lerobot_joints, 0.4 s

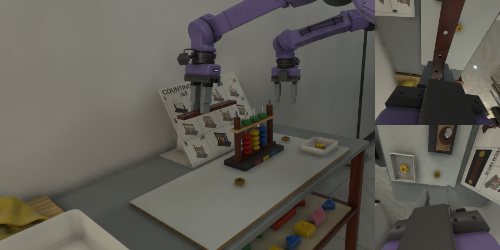R joints 112 30 62 83 -42 -91 -27, 570 -157 176, 0 0 -100, 99 16 0, 46. L joints 131 -8 -13 62 29 -80 -81, 636 287 246, 3 18 -98, -99 16 0, 27. Torso joints 655. Base. Camera 106 978 466, 62 -73 -29, -78 -62 -8
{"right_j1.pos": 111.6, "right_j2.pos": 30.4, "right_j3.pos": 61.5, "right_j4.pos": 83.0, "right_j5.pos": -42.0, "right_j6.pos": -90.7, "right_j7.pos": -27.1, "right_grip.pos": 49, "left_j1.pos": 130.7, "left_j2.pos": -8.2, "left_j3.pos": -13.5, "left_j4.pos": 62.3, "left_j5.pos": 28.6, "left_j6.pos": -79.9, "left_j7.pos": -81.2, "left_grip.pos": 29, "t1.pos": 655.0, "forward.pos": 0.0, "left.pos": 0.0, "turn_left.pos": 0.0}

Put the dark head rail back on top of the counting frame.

{"right_j1.pos": 99.8, "right_j2.pos": 30.2, "right_j3.pos": 62.5, "right_j4.pos": 81.5, "right_j5.pos": -54.3, "right_j6.pos": -82.0, "right_j7.pos": -48.0, "right_grip.pos": 49, "left_j1.pos": 134.3, "left_j2.pos": -15.6, "left_j3.pos": -1.6, "left_j4.pos": 65.1, "left_j5.pos": 24.9, "left_j6.pos": -81.1, "left_j7.pos": -66.2, "left_grip.pos": 0, "t1.pos": 655.4, "forward.pos": 0.2, "left.pos": 0.0, "turn_left.pos": 0.0}
